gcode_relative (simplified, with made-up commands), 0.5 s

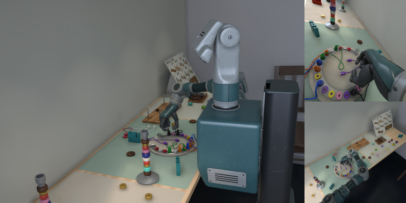R 390 -509 60, -18 19 -97, 68 73 1, 10, tips 18 29 106, 18 64 108, 7 44 74, -10 41 66, -21 39 59. Base. Camera -61 842 699, 35 -88 -32, -93 -35 -6

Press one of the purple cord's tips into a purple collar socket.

G91 G1 X-3.9 Y-9.9 Z-4.0 A0.6 B1.5 C29.6 S10.1
